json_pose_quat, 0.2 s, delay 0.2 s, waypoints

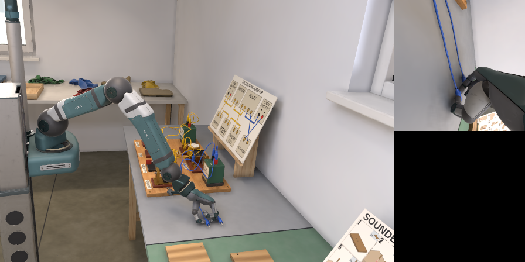R 559 -457 2, -1 -61 -80, 100 -5 2, 1, tips 17 35 107, 18 58 109, 6 43 74. Base. Camera 38 -1443 755, 39 86 -33, 92 -39 7
{"arm": {"position": [0.559, -0.457, 0.002], "rotation": [0.228, 0.690, 0.649, -0.224], "gripper": 0.001, "thumb": [0.017, 0.035, 0.107], "index": [0.018, 0.058, 0.109], "middle": [0.006, 0.043, 0.074]}, "base": [0.000, 0.000, 0.000]}

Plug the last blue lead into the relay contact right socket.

{"arm": {"position": [0.559, -0.457, 0.000], "rotation": [0.227, 0.693, 0.646, -0.225], "gripper": 0.000, "thumb": [0.019, 0.049, 0.098], "index": [0.021, 0.045, 0.100], "middle": [0.006, 0.043, 0.070]}, "base": [0.000, 0.000, 0.001]}
